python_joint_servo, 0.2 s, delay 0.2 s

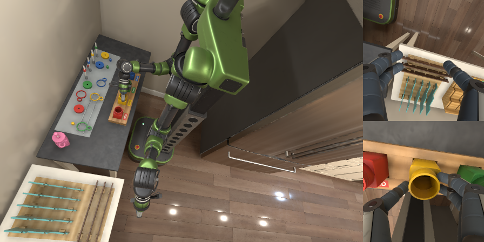R joints -31 -7 111 37 -92 112, 352 13 946, 0 -3 -100, 25 -97 3, 44, tips 0 -31 145, 12 30 147, -12 30 147. L joints 81 6 129 -14 -96 -165, 117 632 1122, 0 0 -100, -22 97 0, 70, tips 0 44 146, 12 -43 147, -12 -43 147. Torso joints 758. Base. Camera 213 655 2012, -24 -46 -85, -94 -13 33
right.servo_j([-0.533, -0.115, 1.937, 0.643, -1.600, 1.952])
right.gripper.move(0.044)
right.move_thumb(0.000, -0.031, 0.145)
right.move_index(0.012, 0.030, 0.147)
right.move_middle(-0.012, 0.030, 0.147)
left.servo_j([1.420, 0.099, 2.256, -0.241, -1.684, -2.877])
left.gripper.move(0.070)
left.move_thumb(0.000, 0.044, 0.146)
left.move_index(0.012, -0.043, 0.147)
left.move_middle(-0.012, -0.043, 0.147)
torso.move(0.758)
base.move(0.000, 0.000, 0.000)

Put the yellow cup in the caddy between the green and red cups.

right.servo_j([-0.510, -0.055, 1.942, 0.644, -1.653, 1.995])
right.gripper.move(0.063)
right.move_thumb(0.000, -0.043, 0.145)
right.move_index(0.012, 0.042, 0.147)
right.move_middle(-0.012, 0.042, 0.147)
left.servo_j([1.418, 0.099, 2.256, -0.242, -1.684, -2.876])
